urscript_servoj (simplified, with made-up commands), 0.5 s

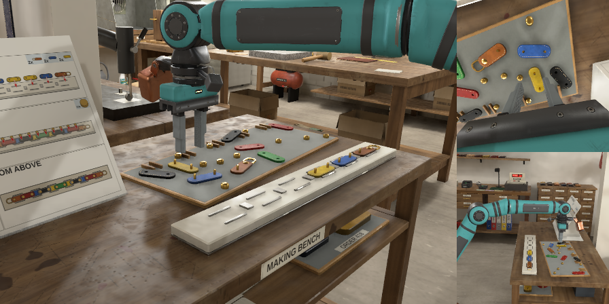R joints 3 27 66 0 88 15, 920 -42 64, 0 0 -100, 31 95 0, 40. Camera 512 704 333, 38 -87 -32, -91 -41 2
servoj([0.0486, 0.4659, 1.1467, 0.0009, 1.5283, 0.2696])
rq_move(162)

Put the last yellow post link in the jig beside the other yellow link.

servoj([0.0433, 0.4938, 1.1286, 0.0015, 1.5187, 0.1865])
